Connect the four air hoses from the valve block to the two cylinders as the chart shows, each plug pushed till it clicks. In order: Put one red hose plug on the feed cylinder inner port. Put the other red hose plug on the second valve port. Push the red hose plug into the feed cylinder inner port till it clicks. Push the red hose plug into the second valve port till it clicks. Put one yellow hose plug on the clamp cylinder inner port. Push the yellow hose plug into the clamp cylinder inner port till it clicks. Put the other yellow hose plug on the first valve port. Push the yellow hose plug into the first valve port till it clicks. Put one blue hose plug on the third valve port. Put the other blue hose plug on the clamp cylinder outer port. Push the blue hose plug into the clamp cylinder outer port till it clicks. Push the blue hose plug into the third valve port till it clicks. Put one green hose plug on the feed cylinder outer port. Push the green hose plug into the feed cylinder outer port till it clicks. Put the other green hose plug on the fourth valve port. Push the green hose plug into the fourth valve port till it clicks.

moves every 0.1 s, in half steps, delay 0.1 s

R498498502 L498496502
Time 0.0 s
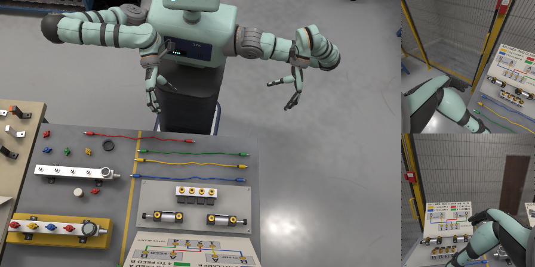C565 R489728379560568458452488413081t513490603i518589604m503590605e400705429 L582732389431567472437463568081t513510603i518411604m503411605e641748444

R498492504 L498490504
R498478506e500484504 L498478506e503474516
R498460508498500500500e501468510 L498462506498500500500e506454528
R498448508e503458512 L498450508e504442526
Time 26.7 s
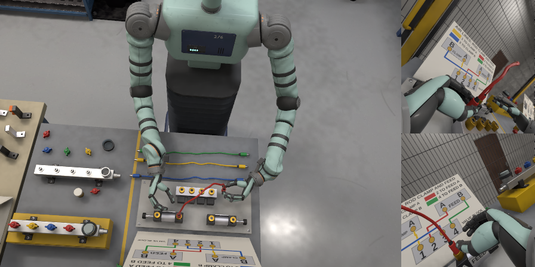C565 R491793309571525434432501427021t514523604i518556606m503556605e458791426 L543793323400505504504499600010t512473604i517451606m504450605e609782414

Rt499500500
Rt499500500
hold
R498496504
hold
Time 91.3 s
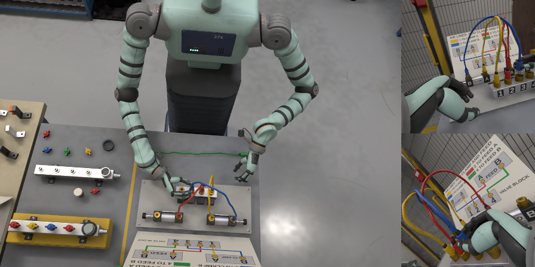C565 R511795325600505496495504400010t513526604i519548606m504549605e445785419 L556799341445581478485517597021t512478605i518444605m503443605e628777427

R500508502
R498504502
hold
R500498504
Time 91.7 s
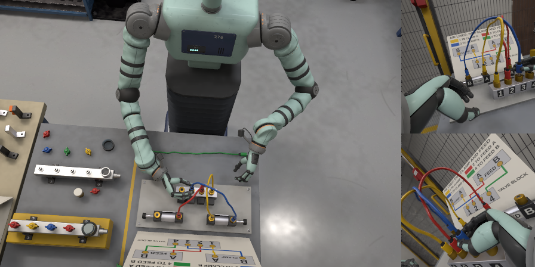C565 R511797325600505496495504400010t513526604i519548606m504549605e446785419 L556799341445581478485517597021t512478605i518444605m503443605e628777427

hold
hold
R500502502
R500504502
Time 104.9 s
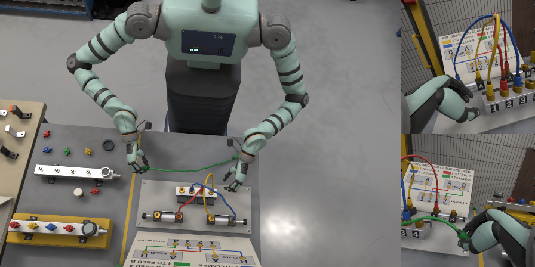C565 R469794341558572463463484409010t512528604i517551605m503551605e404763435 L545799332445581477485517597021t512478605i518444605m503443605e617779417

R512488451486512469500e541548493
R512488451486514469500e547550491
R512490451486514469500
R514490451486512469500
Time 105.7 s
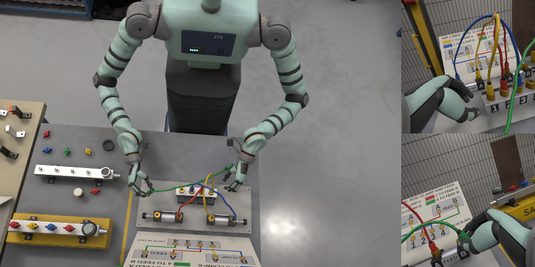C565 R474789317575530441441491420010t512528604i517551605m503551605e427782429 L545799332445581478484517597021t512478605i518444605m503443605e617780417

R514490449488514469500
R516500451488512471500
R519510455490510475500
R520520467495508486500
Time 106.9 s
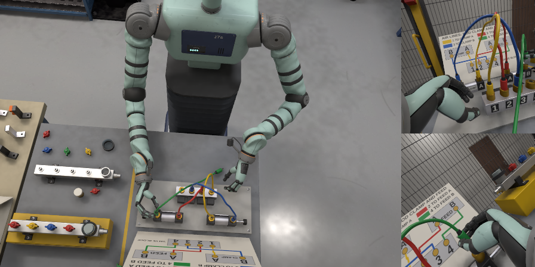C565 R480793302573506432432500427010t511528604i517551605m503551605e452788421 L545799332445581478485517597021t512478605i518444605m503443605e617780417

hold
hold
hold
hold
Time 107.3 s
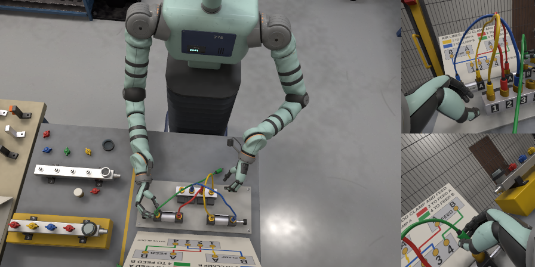C565 R480793303573506432432500427010t511528604i517551605m503551605e452788421 L545799332445581478485517597021t512478605i518444605m503443605e617780417

L500480502
L500464502e507486484
L500462502
L500468502
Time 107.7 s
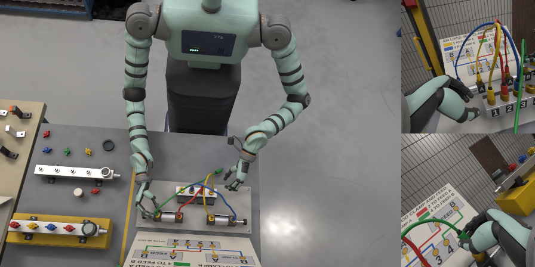C565 R480793302573506432432500427010t511528604i517551605m503551605e452788421 L545794332445581478484517597021t512478605i518444605m503443605e619778415

L500480502
hold
hold
hold
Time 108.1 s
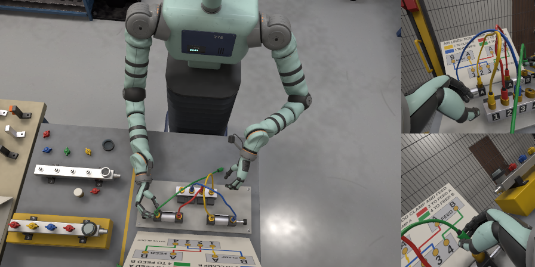C565 R480793302573506432432500427010t511528604i517551605m503551605e452788421 L545791332445581478485517597021t512478605i518444605m503443605e619777414

hold
hold
hold
hold
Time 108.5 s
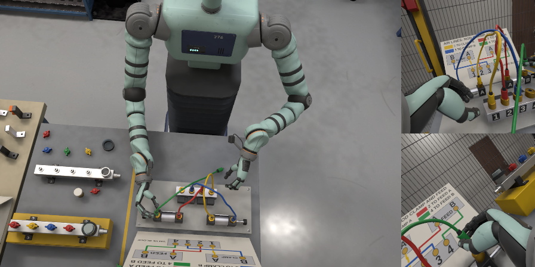C565 R480793302573506432432500427010t511528604i517551605m503551605e452788421 L545791332445581478485517597021t512478605i518444605m503443605e619777414

hold
hold
R497496508508500497500
R495496512517500493500
R493496512515500493500
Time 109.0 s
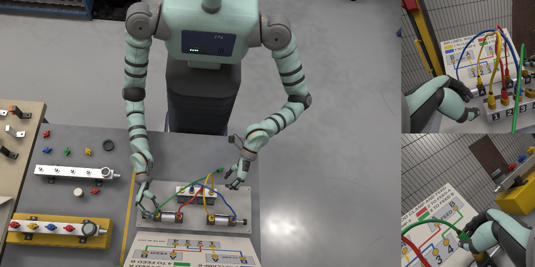C565 R480793303573508432432504427010t511528604i517550605m503551605e449787422 L545792332445581478485517597021t512478605i518444605m503443605e619777414

R495496510512500495500
R497496508
R500496504
Rt504520492
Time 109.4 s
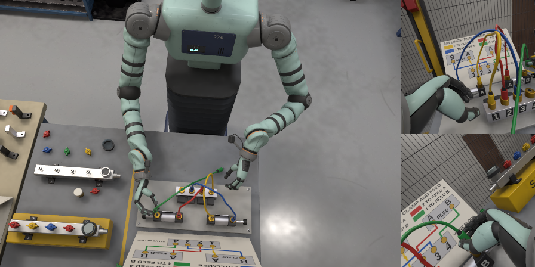C565 R479793305573510433432512428010t511528604i517550605m503551605e446787423 L545791332445581478485517597021t512478605i518444605m503443605e619777414

hold
hold
hold
hold
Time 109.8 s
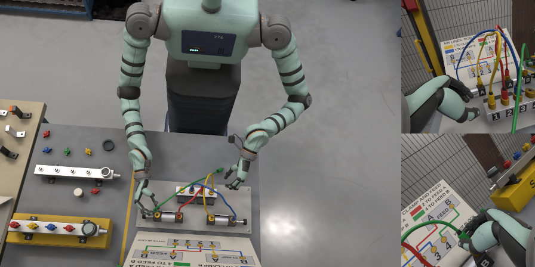C565 R479793305573510433432511428010t511528604i517550605m503551605e446787422 L545791332445581478485517597021t512478605i518444605m503443605e619777414

hold
hold
hold
hold
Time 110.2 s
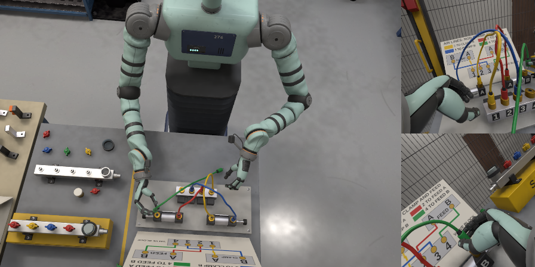C565 R479793305573510433432511428010t512528604i517551605m503551605e446787422 L545791332445581478485517597021t512478605i518444605m503443605e619777414

hold
hold
hold
hold
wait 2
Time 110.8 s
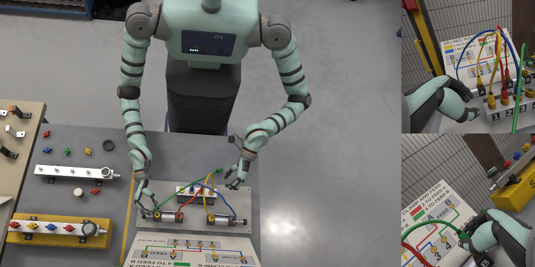C565 R479793305573510433432511428010t512528604i517551605m503551605e446787422 L545791332445581478485517597021t512478605i518444605m503443605e619777414

hold
hold
hold
hold
hold
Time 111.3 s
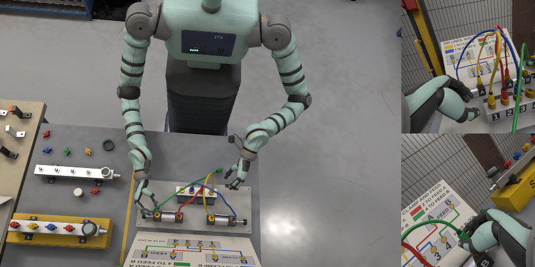C565 R479793305573510433432511428010t512528604i517551605m503551605e446787422 L545791332445581478485517597021t512478605i518444605m503443605e619777414

hold
hold
hold
hold
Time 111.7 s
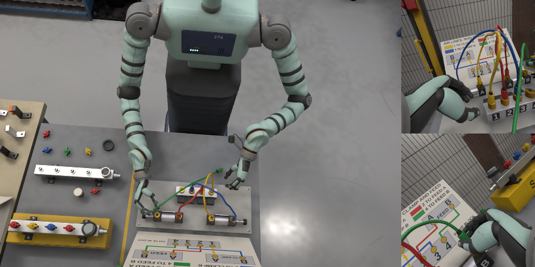C565 R479793305573510433432511428010t512528604i517551605m503551605e446787422 L545791332445581478485517597021t512478605i518444605m503443605e619777414

Rm501491496
hold
hold
hold
hold
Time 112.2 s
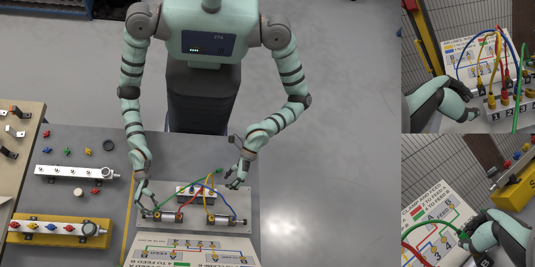C565 R479793305573510433432511428010t512528604i517551605m504551605e446787422 L545791332445581478485517597021t512478605i518444605m503443605e619777414

hold
hold
hold
hold
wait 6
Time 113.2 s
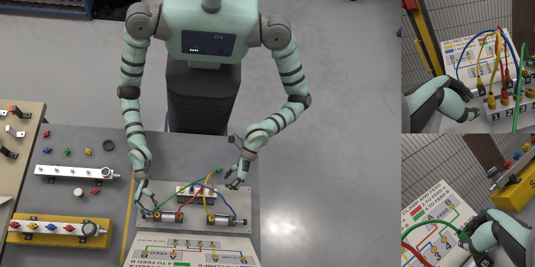C565 R479793305573510433432511428010t512528604i517551605m504551605e446787422 L545791332445581478485517597021t512478605i518444605m503443605e619777414

hold
hold
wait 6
Rt504520493
hold
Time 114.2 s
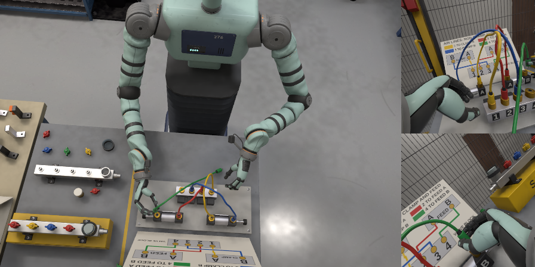C565 R479793305573510433432511428010t512528604i517551605m504551605e446787422 L545791332445581478485517597021t512478605i518444605m503443605e619777414

hold
hold
hold
hold
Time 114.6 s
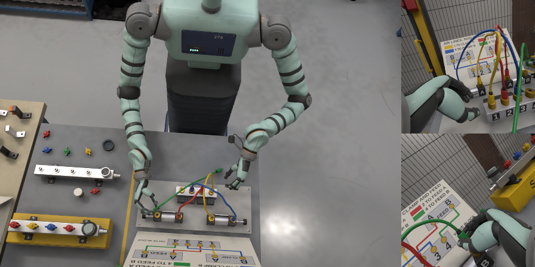C565 R479793305573510433432511428010t513528605i517550605m504551605e446787422 L545791332445581478485517597021t512478605i518444605m503443605e619777414

hold
hold
hold
hold
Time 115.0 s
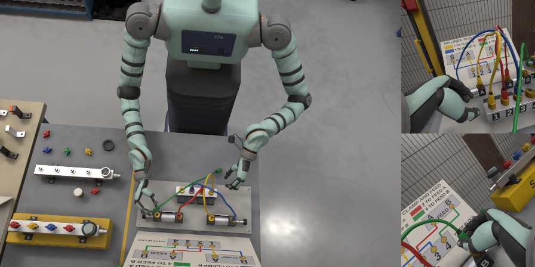C565 R479793305573510433432511428010t513527605i517550605m504550605e446787422 L545791332445581478485517597021t512478605i518444605m503443605e619777414

hold
hold
hold
hold
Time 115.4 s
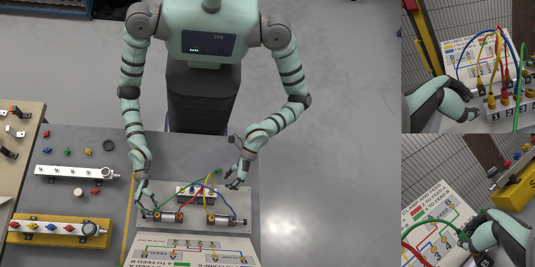C565 R479793305573510433432511428010t513527605i517550605m504550605e446787422 L545791332445581478485517597021t512478605i518444605m503443605e619777414

hold
hold
hold
hold
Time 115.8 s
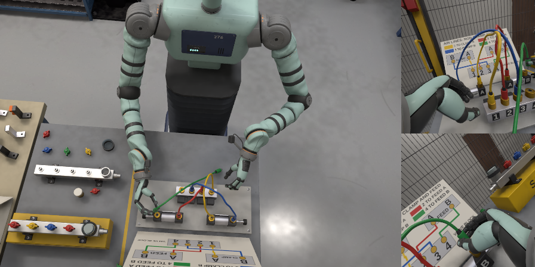C565 R479793305573510433432511428010t513527605i517550605m504550605e446787422 L545791332445581478485517597021t512478605i518444605m503443605e619777414

Rt502520492
hold
hold
hold
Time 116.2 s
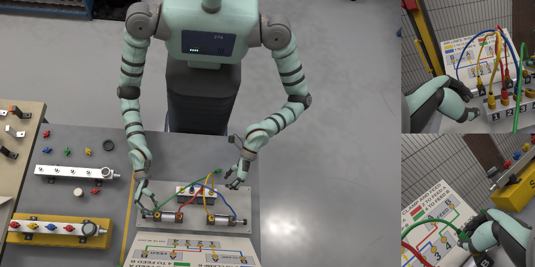C565 R479793305573510433432511428010t513528605i517550605m504550605e446787422 L545791332445581478485517597021t512478605i518444605m503443605e619777414

hold
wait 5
Rt501520492
hold
hold
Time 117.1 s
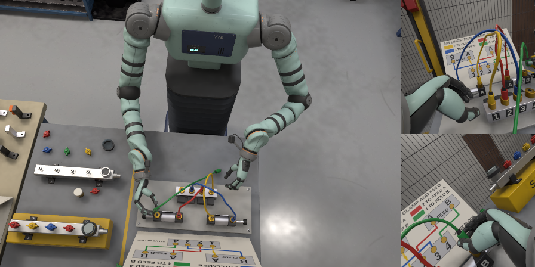C565 R479793305573510433432511428010t513528604i517550605m504550605e446787422 L545791332445581478485517597021t512478605i518444605m503443605e619777414

hold
hold
hold
hold
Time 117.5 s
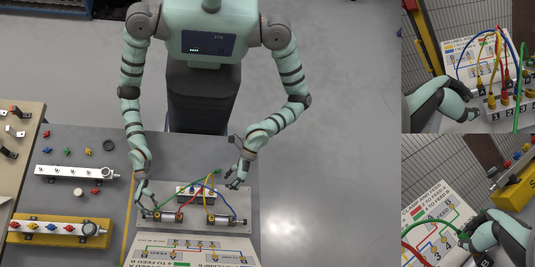C565 R479793305573510433432511428010t512527604i517550605m504550605e446787422 L545791332445581478485517597021t512478605i518444605m503443605e619777414

hold
hold
hold
hold
